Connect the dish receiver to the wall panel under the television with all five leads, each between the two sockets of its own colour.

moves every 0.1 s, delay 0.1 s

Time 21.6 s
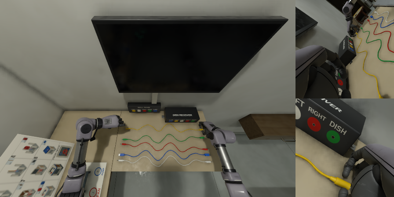C554 R610701320492600499500501600010t516529608i522564609m505544574r489540566l473537559e598644217 L452665315526591531405530491010t516471608i522436609m505457574r489460566l473462559e417649224 E500555

R496481499503501489500
R494486498504501485500
R493488498504502483500
R493491499504502483500
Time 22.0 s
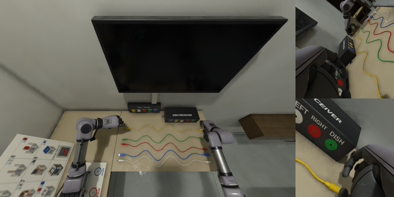C554 R609693319511599503501496600010t516529608i522564609m505544574r489540566l473538559e594646214 L452665315526591531405530491010t516471608i522436609m505457574r489460566l473462559e417649224 E500555

R493493499504502482500
R493496498504502482500
R493499498504502482500
R494501498504502482500
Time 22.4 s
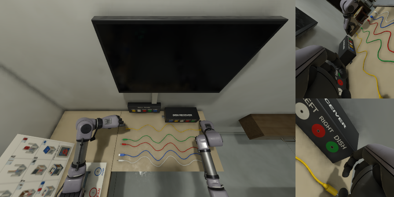C554 R607690319536593509503489599010t516529608i522564609m505544574r489540566l473538559e581651211 L452665315526591531405530491010t516471608i522436609m505457574r489460566l473462559e417649224 E500555

R495502499504502482500
R496503499503501483500
R497504499503501485500
R498504500503501489500
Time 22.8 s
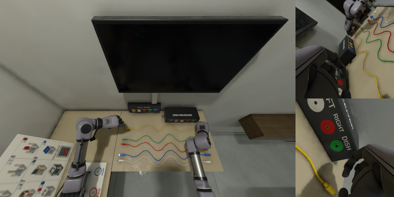C554 R606690318559580512502483599010t516529608i522564609m505544574r489540566l473538559e569654209 L452665315526591531405530491010t516471608i522436609m505457574r489460566l473462559e417649224 E500555

R499502500502500494500
hold
hold
R500507501500503500500
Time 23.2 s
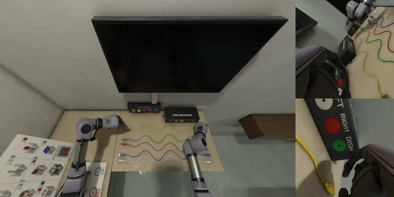C554 R605691318565575514501481598010t516529608i522564609m505544574r489540566l473538559e567655208 L452665315526591531405530491010t516471608i522436609m505457574r489460566l473462559e417649224 E500555

R500514501500506499500
R499517502500507499500
R500518501500506500500
R500515500
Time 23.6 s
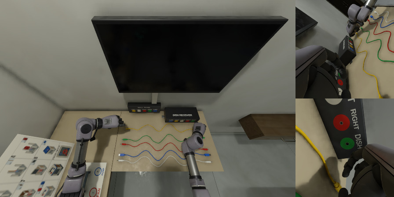C554 R605697319567574509509481598010t516529608i522564609m505544574r489540566l473538559e565655211 L452665315526591531405530491010t516471608i522436609m505457574r489460566l473462559e417649224 E500555

R500510500500501500500
R500505500
R500503500
hold
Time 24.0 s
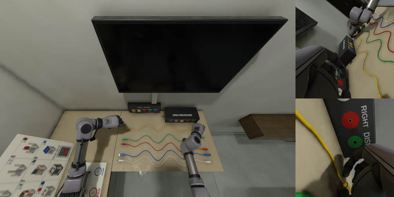C554 R605700319567574507511481598010t514529607i522564609m505544574r489540566l473538559e564655212 L452665315526591531405530491010t516471608i522436609m505457574r489460566l473462559e417649224 E500555

Rt502499501
Rt502501501i500498500
Rt502504501i500495500
hold
Ri499495500
Rt501502500i500495500
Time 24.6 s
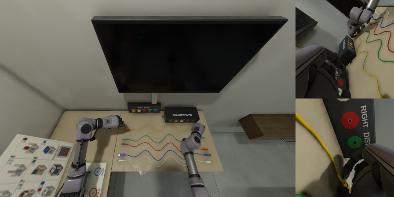C554 R605700319567574507511481598005t514532608i522560609m505544574r489540566l473538559e564655213 L453665316526591531405530491010t516471608i522436609m505457574r489460566l473462559e417649224 E500555

Rt501502500i500495500
Rt501503500i500495500
Rt501504500i500495500
Rt500504500
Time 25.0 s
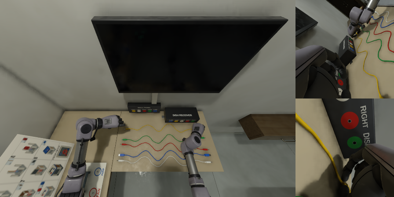C554 R605700319567574508511480597000t515535608i522555609m505544574r489540566l473538559e564655213 L452665316526591532405530491010t516471608i522436609m505457574r489460566l473462559e417649224 E500555

Rt500501500
Rt501501499i500498499m500500499
Rt501503498i500497498m500500497r500500497l500500497
hold
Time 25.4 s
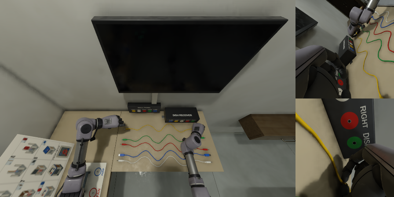C554 R605700319567574508511480597000t516536608i521554609m505544574r489540566l473538559e564655213 L452665316526591532405530491010t516471608i522436609m505457574r489460566l473462559e417649224 E500555

Ri500496498m500500497r500500497
Rm500500497r500500497l500500498
Rm500500497r500500497l500500498
Rm500500497r500500497l500500498
Rm500500497r500501498l500501498
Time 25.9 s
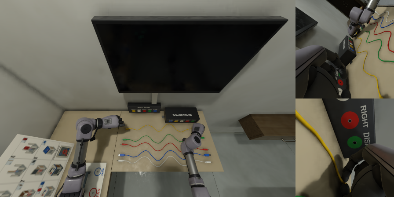C554 R605700319567574508511480597000t516537608i521554609m505544569r489540561l473538556e564655213 L452665316526591532405530491010t516471608i522436609m505457574r489460566l473462559e417649224 E500555

Rt501504498i500495498m500500497r500501498
R500501498t501508496i499492496r500501499l500501499
R500497497t501511495i499489494m500501498r500501499l500501499
R498488496499496501500t502511495m500501498r500501498l500501498
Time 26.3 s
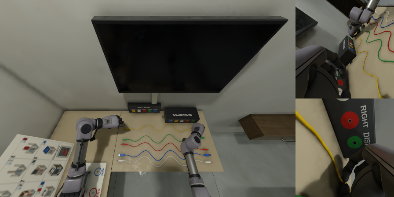C554 R605700319567574507511481597000t515537608i521554609m505544565r488541558l473539553e564655213 L452665316526591532405530491010t516471608i522436609m505457574r489460566l473462559e417649224 E500555

R496479495499491501500t502508497i499492496r500501498
R491474495499487502500t503504499i500495498m500500499r500501498l500501498
R486474494498484504500t502504499r500501499
R480476494498482504500t502506498i499494497
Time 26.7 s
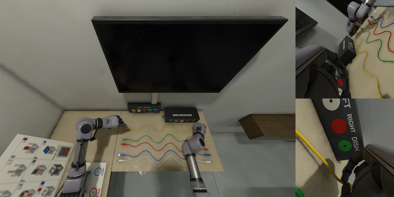C554 R603692317564576514500482598000t514538608i521552609m505545563r488542556l472540551e565655207 L452665315526591531405531491010t516471608i522436609m505457574r489460566l473462559e417649224 E500555

R476478494498481504500t503508497i500492496
R474483494497481504500t503509496i499491495
R472487495497481504500t503510495i499490494
R472491496498482504500t503512494i499489492
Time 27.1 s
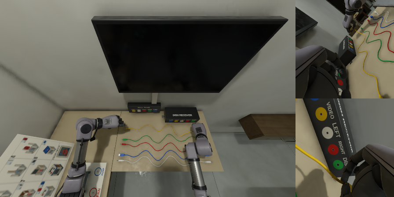C554 R593683315553580528473485595000t514538608i521552610m505545563r488543556l472540550e565654200 L452665315526591531405530491010t516471608i522436609m505457574r489460566l473462559e417649224 E500555

R471494496498482504500i499488492
R472497497497482504500
R472500498497481504500
R474504500497482504500
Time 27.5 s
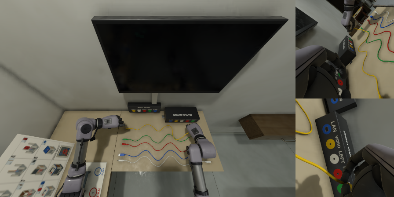C554 R580680314540583538449486585000t514538608i521552610m505545563r488543556l472540550e564654197 L452665315526591531405530491010t516471608i522436609m505457574r489460566l473462559e417649224 E500555

R477506500497482504500
R479508501498481505500
R482510502498482505500
R485513503497482504500
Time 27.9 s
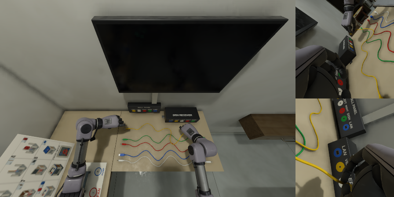C554 R568682314524587544428485568000t514538608i521552610m505545563r488543556l472540550e567654198 L452665315526591531405530491010t516471608i522436609m505457574r489460566l473462559e417649224 E500555

R487514504497481504500
R491515506497482504500
R493515507497484504500
R494516510498489503500
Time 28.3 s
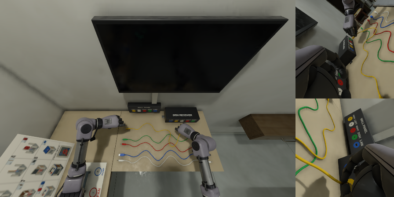C554 R561688315506589545413483547000t514538608i521552610m505545563r488543556l472540550e575653204 L452665315526591531405530491010t516471608i522436609m505457574r489460566l473462559e417649224 E500555

R495516513
R497510509t503511495i499490493
R499504503t503507497i500493496m500500499
Rt502506498i499494497
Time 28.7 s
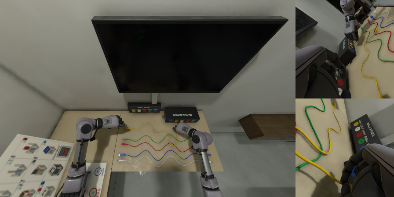C554 R559694320500590544410481538000t514538608i521552610m505545563r488543556l472540550e575653211 L452665316526591532405530491010t516471608i522436609m505457574r489460566l473462559e417649224 E500555

hold
hold
R499498503501498500500
R499497505503497500500
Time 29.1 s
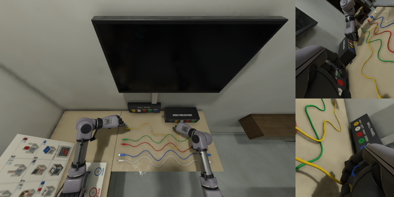C554 R559694320500590544410481539000t514538609i521552610m505545562r488543556l472540550e575653212 L452665315526591531405530491010t516471608i522436609m505457574r489460566l473462559e417649224 E500555

R500498506503497500500
R500500505502498500500
R499499505
R499499506500499500500
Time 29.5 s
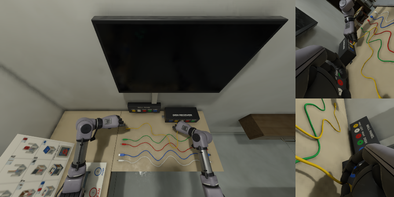C554 R559693322498588547408480534000t514538609i521552610m505545562r488543556l472540550e576653214 L452665315526591531405530491010t516471608i522436609m505457574r489460566l473462559e417649224 E500555

R500500506
R500499505
R500499503t503507497i500493496
Rt503508496i500492495
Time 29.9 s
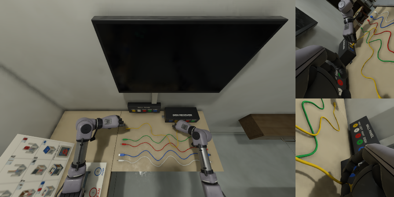C554 R558693324498588547408480533000t514538609i521552610m505545562r488543556l472540550e575653216 L452665315526591531405530491010t516471608i522436609m505457574r489460566l473462559e417649224 E500555

Rt503509495i499491494
Rt503511495i499490493
Rt503512494i499488492
R500499504501500500500t503513493
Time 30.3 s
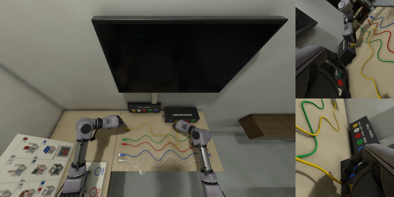C554 R558693324498588547408480533000t514538609i521552610m505545562r488543556l472540550e575653216 L452665315526591531405530491010t516471608i522436609m505457574r489460566l473462559e417649224 E500555

R500498506502500500500
R500498507503500500500
R500498508503500500500
R500498508503500500500
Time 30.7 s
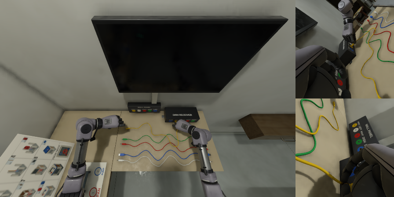C554 R558693325497587549408479533000t514538608i521551610m505545562r488543556l472540550e575653217 L452665315526591531405530491010t516471608i522436609m505457574r489460566l473462559e417649224 E500555

R500497509503501500500
R500496511503501500500
R500496512504500500500
hold
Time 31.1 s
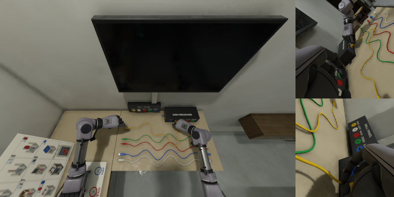C554 R559693326498586551408478533000t514538608i521551610m505545562r488543556l472540550e575652217 L452665315526591531405530491010t516471608i522436609m505457574r489460566l473462559e417648224 E500555

hold
hold
R500495511t503512495i499489493
R499495512t503511496i499491494
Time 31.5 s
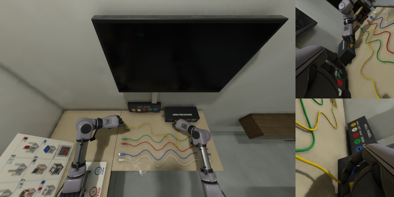C554 R559693327498585552408478532000t514538608i521551610m505545562r488543556l472540550e575652217 L452665315526591531405530491010t516471608i522436609m505457574r489460566l473462559e417648224 E500555

R499495512t503510496i500492495
R500495512t502509497
R500496508t502508497i499493496
R500497504
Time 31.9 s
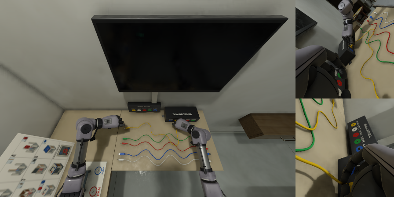C554 R558693328498585552408478532000t514537608i521551610m505545562r488543556l472540550e575652218 L452665315526591531405530491010t516471608i522436609m505457574r489460566l473462559e417648224 E500555

R500498501i499494496
R501499498
R501500498t503507497
hold
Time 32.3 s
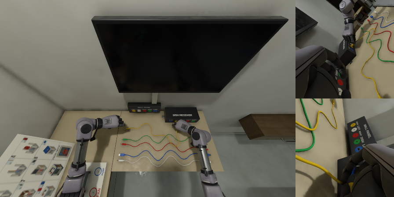C554 R558693326498584554408477532000t514538608i521552610m505545562r488543556l472540550e576653215 L452665315526591531405530491010t516471608i522436609m505457574r489460566l473462559e417649224 E500555

Rt503506498i500494497
Rt502505498i499495497m500500501r500500501l500500501
R500500498m500500502
R500500497t502502498i500499497m500499504r500499503l500499503
R500500496t502496499i501506498m500498507r500498506l501498505
